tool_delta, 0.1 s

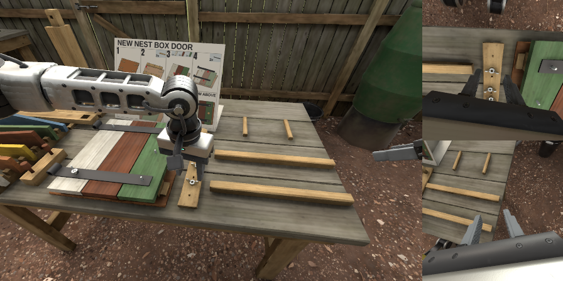R 376 275 265, -20 79 59, 95 1 31, 44. L -54 365 284, 0 100 0, -95 0 30, 46. Base. Head 12 42. Camera 435, 0 67 74, 100 0 0

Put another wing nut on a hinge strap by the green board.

R500500500 L499497502500500501500 B500500500
